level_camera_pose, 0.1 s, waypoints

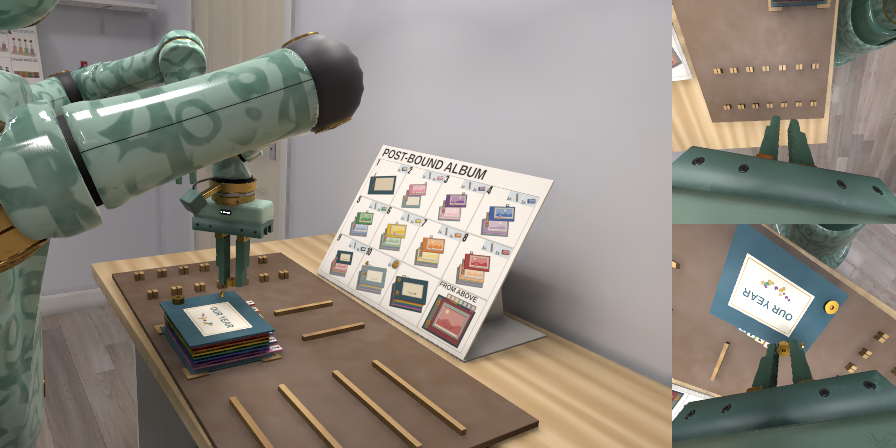R -143 305 819, 0 100 0, -96 0 28, 17. L -264 192 1021, 1 100 0, -97 1 -26, 13. Camera 401, 1 25 97, 100 -5 0
R464576455500600500404500528017 L434548505501600500403501474013

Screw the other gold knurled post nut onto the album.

R460578465501600501401501514010 L434548505501600500404501474013
